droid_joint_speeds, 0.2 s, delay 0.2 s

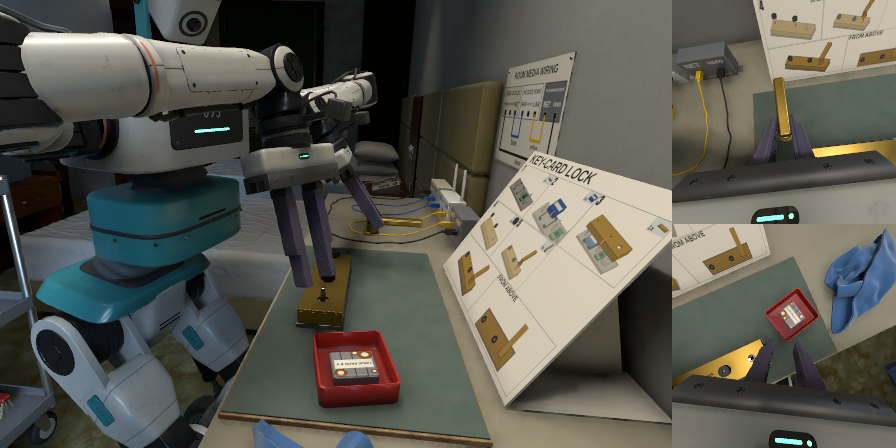R joints 100 42 -87 123 -95 97 98, 424 -164 126, 28 -9 -96, -31 -95 0, 36. L joints 107 38 -102 136 -114 93 113, 427 161 110, 55 15 -82, 26 -96 0, 21. Torso joints 239. Base. Camera 609 -606 344, -32 90 -30, 94 35 4

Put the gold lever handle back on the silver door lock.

[-0.06, 0.77, 0.09, 0.25, -0.21, -0.38, -1.16, 0.72, -0.09, -0.84, 0.16, -0.55, 0.15, 0.17, 0.25, 0.91, 0.000, 0.000, 0.000, 0.00]
